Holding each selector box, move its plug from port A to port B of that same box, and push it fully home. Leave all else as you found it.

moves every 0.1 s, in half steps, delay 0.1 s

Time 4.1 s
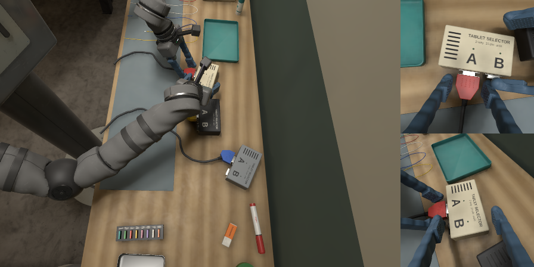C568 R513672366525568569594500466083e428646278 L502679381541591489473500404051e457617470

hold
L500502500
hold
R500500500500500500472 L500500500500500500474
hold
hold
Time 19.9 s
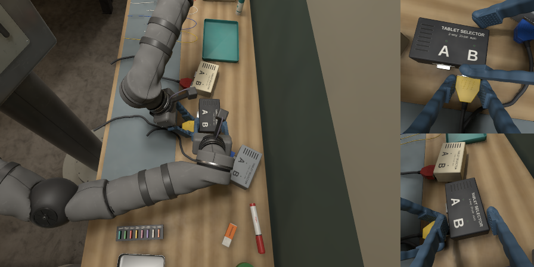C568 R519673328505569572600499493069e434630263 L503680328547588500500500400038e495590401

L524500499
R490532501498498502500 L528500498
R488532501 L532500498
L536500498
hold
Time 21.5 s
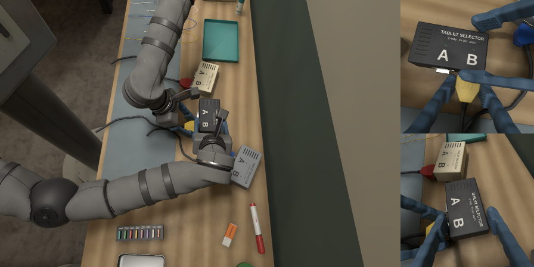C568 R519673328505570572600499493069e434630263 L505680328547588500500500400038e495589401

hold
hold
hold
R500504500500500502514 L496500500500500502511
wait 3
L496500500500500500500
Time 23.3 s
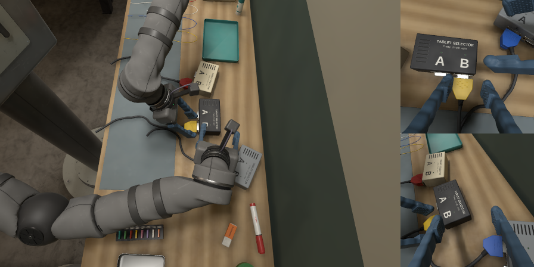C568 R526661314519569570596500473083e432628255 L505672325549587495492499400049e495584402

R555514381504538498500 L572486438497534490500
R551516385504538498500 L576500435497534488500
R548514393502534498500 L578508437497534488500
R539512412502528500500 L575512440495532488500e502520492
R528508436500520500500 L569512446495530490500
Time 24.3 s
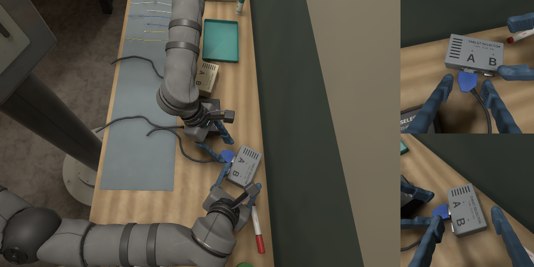C568 R540665284542567561582501443083e429627248 L530672305553580474455500410049e495588400

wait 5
L498500500
hold
hold
hold
R502510504 L506512498
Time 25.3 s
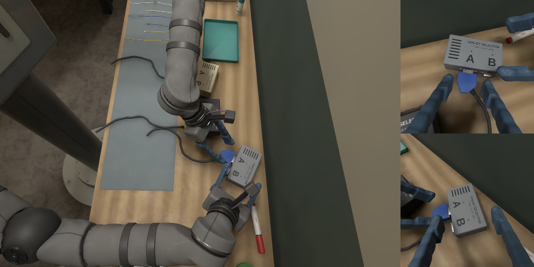C568 R540665284542567561582500443083e429627248 L530672305553580473455500411049e495588400

R504522506 L512524493
R507534510 L517536491
R507538510 L519540491
R507532510 L516534491
R504526508 L512526493
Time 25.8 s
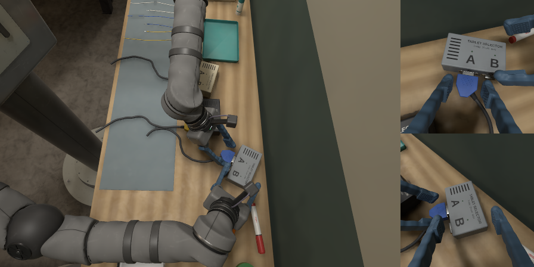C568 R540669285542567561582501443083e430628250 L532676304553580473455500411049e495592398

L506516496
R500508502 L504508498
hold
hold
hold
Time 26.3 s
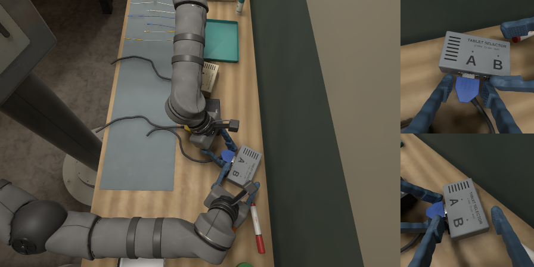C568 R541672286542567561582500443083e430629252 L534680303553580473455500411049e495595397

R500502500500500500472 L500500500500500500476
hold
hold
hold
hold
hold
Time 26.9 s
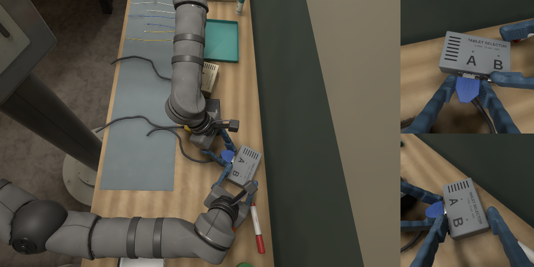C568 R541673286542567561582500443070e430629252 L534680303553580473455500411038e495595397

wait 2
R500510500500502500500
R500522498500504500500e494520506
R500528496500506500500 L496500500
R502532494500508500500 L490502503
R502532492 L482502507
L477502509
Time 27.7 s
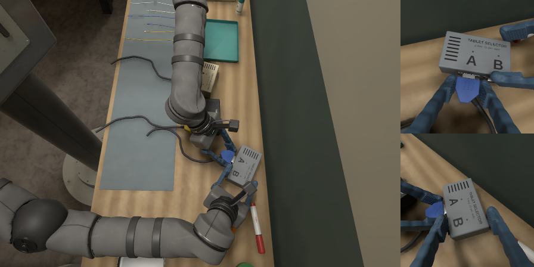C568 R541673286543566562582500443069e430630253 L534680303554580473455500411038e495595397

R502532492496506502500 L471502514
R502532492496504502500 L469500516
R502532492496502502500 L483500511
hold
hold
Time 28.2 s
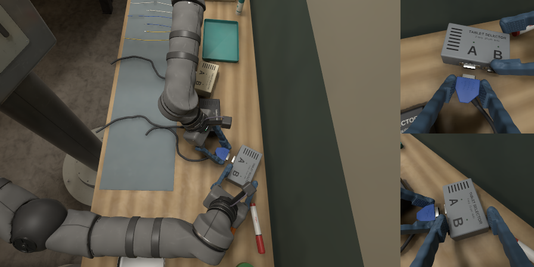C568 R541673286544565562582500442069e430630253 L529680305554580473455500411038e495594399

hold
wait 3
L504502498
hold
hold
hold
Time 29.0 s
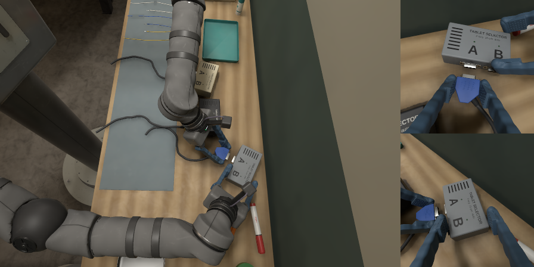C568 R541673286544565562582500442069e430630253 L530680305554580473455500411038e495594399

R500534494 L497502488
R498534498496500502500 L491502477
R496534500496498502500 L483502457e498498458
R494536502 L481502445500502500500e497498446
L487502449
L494502458
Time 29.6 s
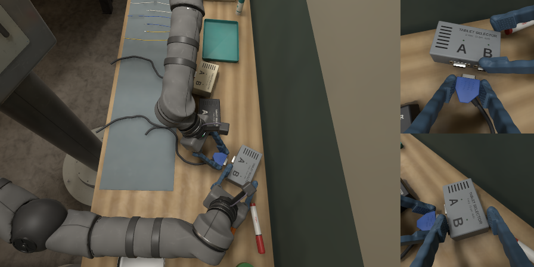C568 R541673286544565562582500442069e430630253 L527680299553580473455500411038e495594394

L501502476
hold
hold
L502500498
hold
hold
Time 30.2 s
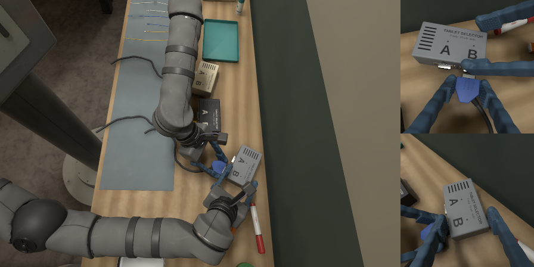C568 R541673286544565562582500442069e430630252 L527680294553580472454500411038e494595389

R494534502 L504500498
L506498498
L510498495
R492534502 L512498495
L514500495
L518498493
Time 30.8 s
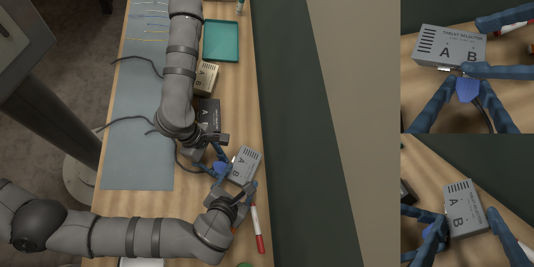C568 R541673286544565562582500442069e430630252 L527680294553580472454500411038e494595388

R490534505 L522496493
R490534505496496502500 L527496490
L531496488
L533494488
L531494490
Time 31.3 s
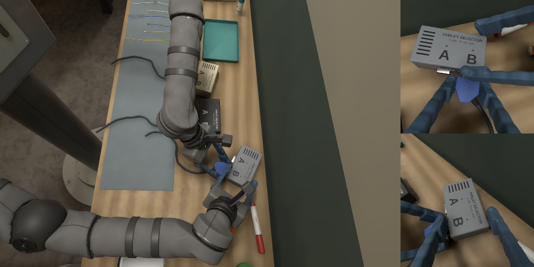C568 R541673286544565562582499443070e429630252 L529680293552581473454500411038e494595388

hold
hold
hold
R492526504 L520496493
R494520504500500506500 L510498497
R496512502 L502500500
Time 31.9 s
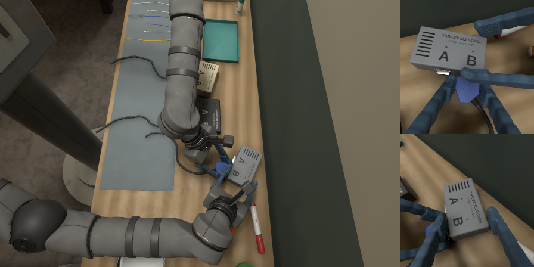C568 R541673286544566561582498443069e429630252 L529680293552581473454500411038e494595388

R498504500 L496500500
hold
hold
R498504500
L496502502
hold
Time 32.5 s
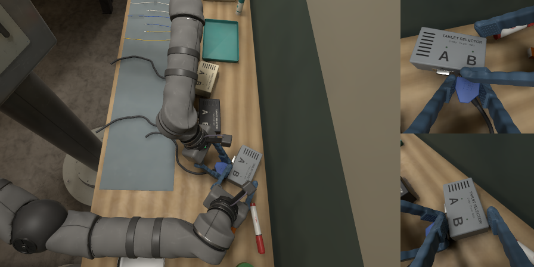C568 R541673286543566561582499443069e430630252 L529680293553580472454500411038e494595388

hold
R500504500500502502514 L496502502500500502511
hold
hold
L498500500500500500500
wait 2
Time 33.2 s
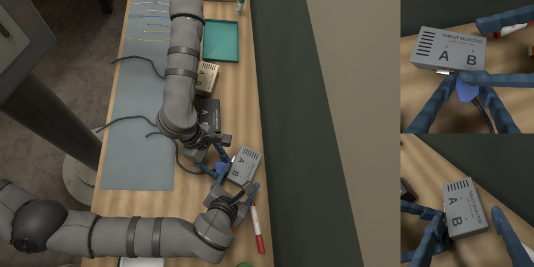C568 R541673286543567561582500443084e430630252 L529680293553580472454500411049e494596388

R500494500 L498494500
R500482500 L496480502
R498462496 L486456507500500500536
R494436492 L475428514
R485420479 L459408520e500430526
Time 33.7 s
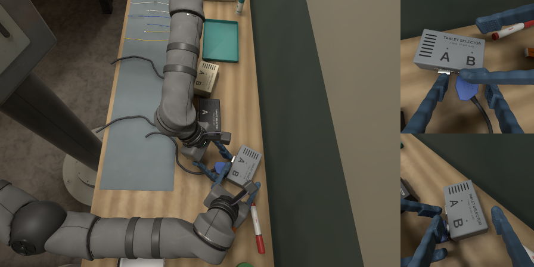C568 R541670286543567561582500442084e430629252 L527676294553580472454500411078e495594389

R474414463 L446400529e498420530
R465424452 L438406534
R461438446 L434418536
R463456450 L442434531
R472472462 L455454525
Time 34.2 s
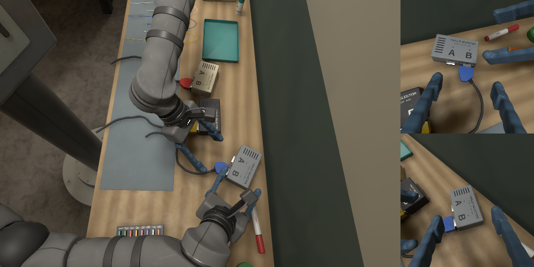C568 R535654278543567560582499442084e425626242 L516657299553580471454499411085e494579396

R483484475 L473474516
R491492488 L486488509
hold
hold
hold
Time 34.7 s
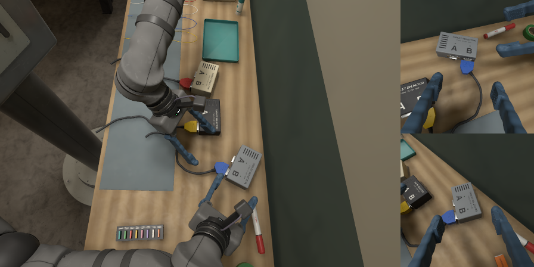C568 R532651274543567561582500442084e422625237 L511652302553580472454500411085e493575398

hold
hold
hold
L498498500
hold
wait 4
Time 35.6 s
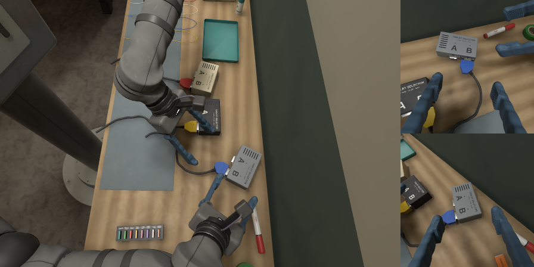C568 R532651274543567561582500442084e422625237 L511652302553580472454500411085e493574398

hold
hold
hold
hold
hold
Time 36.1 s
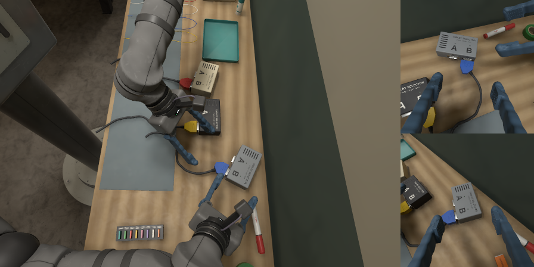C568 R532651274543567561582500442084e422625237 L511652302553580472454500411085e493574398

done
